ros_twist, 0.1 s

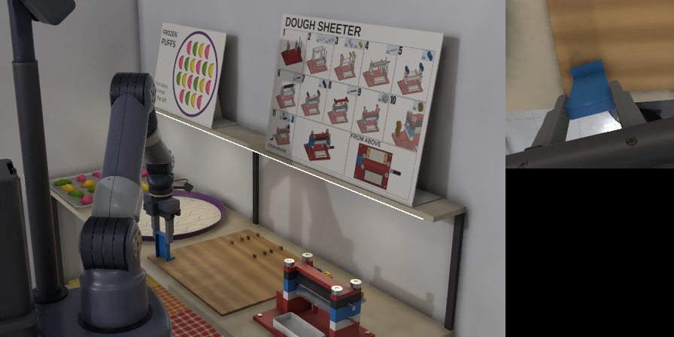R 299 416 878, 0 0 -100, 37 -93 0, 47. Base. Camera -227 -1352 1669, 40 87 -31, 91 -42 0

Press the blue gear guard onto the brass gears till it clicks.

twist: {linear: {x: 0.014, y: -0.016, z: 0.116}, angular: {x: -0.01, y: 0.00, z: 0.22}}
gripper: {position: 0.038}
cmd_vel: {linear: {x: 0.000, y: 0.000}, angular: {z: 0.00}}
